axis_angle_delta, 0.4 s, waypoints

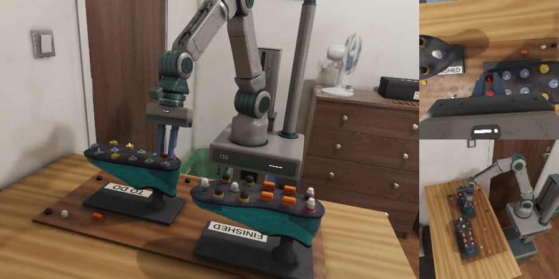R 565 -127 1021, 29 2 -96, 7 -100 0, 18. Base. Camera 1203 183 1334, -89 -27 -36, -31 95 6

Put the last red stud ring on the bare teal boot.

position: 0.0 0.0 -1.5; gripper: 0.0
base: 0.0 0.0 0.0
